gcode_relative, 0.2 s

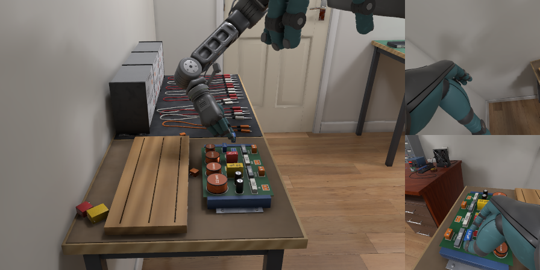R 261 -241 79, -53 23 -81, 43 90 -3, 11, tips 15 28 124, 15 64 125, 6 44 63, -10 42 56. L 449 242 459, 0 0 -100, -100 0 0, 96, tips 15 12 123, 21 -106 124, 4 -106 125, -13 -107 122. Base. Camera 702 497 514, -38 -81 -45, -90 43 -1

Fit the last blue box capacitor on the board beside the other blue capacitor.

T1 G91 G1 X-2.0 Y1.2 Z-12.0 A0.6 B0.9 C0.2 S0.0
